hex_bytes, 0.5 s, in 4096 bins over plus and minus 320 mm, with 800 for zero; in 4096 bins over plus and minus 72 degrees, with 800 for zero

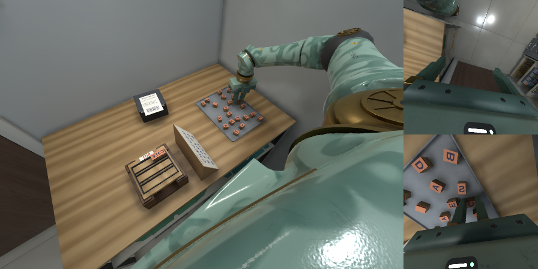R 178 534 563, 0 100 0, 96 0 28, 21. L -520 212 -170, 0 100 0, -76 0 -65, 110. Base. Head -40 56. Camera 560, 0 83 56, 100 0 0

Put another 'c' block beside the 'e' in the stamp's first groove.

7777036C98027FE6E7FFF800800800800800800000800800800800800
